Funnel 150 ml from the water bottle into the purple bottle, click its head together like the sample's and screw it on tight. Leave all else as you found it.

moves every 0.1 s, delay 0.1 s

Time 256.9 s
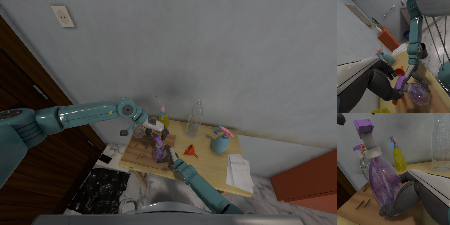C546 R486670328417553518522500598073t517504626i523592627m507590625e558614243 L484621328500600500400500494040t514481625i522426625m504426626e399559296 E500546

L500500500500491500500
L500500499500492500500e497507495
L500500499500492500500e498513493
L503500499500493500500e501525490
L506499499500494500500e508548481
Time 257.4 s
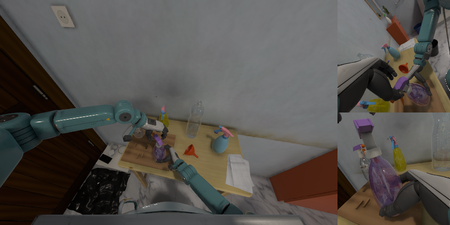C546 R486670328417553518522500598073t517504626i523592627m507590625e558614243 L485621328500600500403500476040t514481625i522426625m504426626e397562294 E500546

L501500500500492500500e514562472
L496501501500490500500e515553471
L496501501500490500500e515539477
L499500501500491500500e518532481
L500500501501491501500e524533479
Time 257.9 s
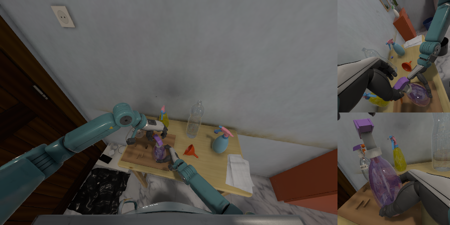C546 R486670328417553518522500598073t517504626i523592627m507590625e558614243 L485621328500600500408500462040t514481625i522426625m504426626e403586282 E500546

L501500500501485500500e540543469
L500500500500479500500e552545463
L499501499500484501500e539528474
L500500500500493501500
hold
